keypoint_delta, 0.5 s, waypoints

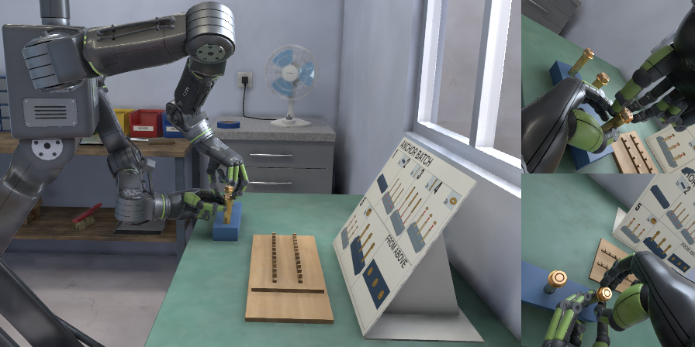R -77 327 1199, -2 100 -1, 98 1 -17, 29, tips 16 24 124, 23 66 125, 6 69 125, -10 40 66, -21 39 59. L -84 362 1200, 97 15 -21, -22 0 -98, 14, tips 15 -32 124, 23 -61 125, 6 -61 124, -10 -41 62, -21 -39 57. Base. Camera 441, 0 23 97, 100 -2 0

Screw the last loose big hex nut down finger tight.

R500501500496500501505500499t500499500i500503501m500499500r500500500l500500500 L502499499497500490502500510t500504501i500494501m500495501r500500503l500500502 B500500500
